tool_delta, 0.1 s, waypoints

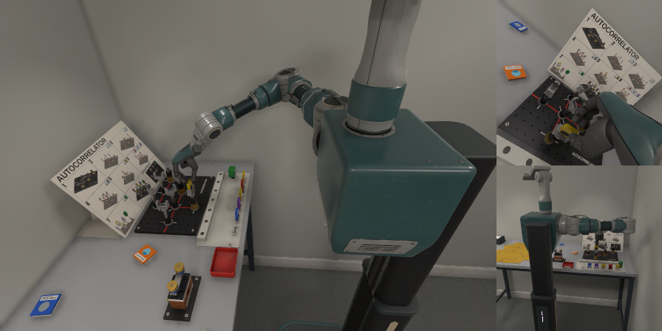R -244 544 718, 2 100 0, -100 2 8, 16, tips 16 31 124, 24 62 125, 6 62 125, -10 42 58, -22 41 52. Base. Camera 698, -3 57 82, 100 5 0

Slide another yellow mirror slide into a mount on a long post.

R481481473500500500507t500497500i500504500m500504500r500498506l501498505 B500500500
